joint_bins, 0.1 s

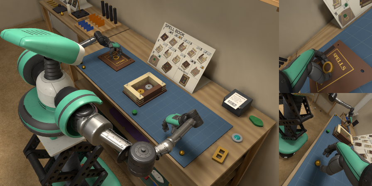R joints 89 84 -93 94 127 -77 -87, 408 -368 70, -1 2 -100, -1 100 2, 35, tips 15 22 125, 23 72 126, 6 72 126, -10 41 66, -22 39 59. L joints 39 48 -22 86 46 -67 13, 599 372 33, 0 0 -100, -100 0 0, 37, tips 15 -19 124, 24 -72 125, 6 -71 125, -10 -42 57, -21 -41 52. Torso joints 258. Base. Camera -193 -859 1081, 46 56 -70, 77 -63 0

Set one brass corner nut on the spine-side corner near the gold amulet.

126 128 127 127 128 130 126 92 128 128 128 128 128 128 128 128 128 128 128 128 128 128 128 128 128 128 128 128 128 128 60 128 128 128 128 128 128 128 128 128 127 127 128 128 128 128 128 128 128 128
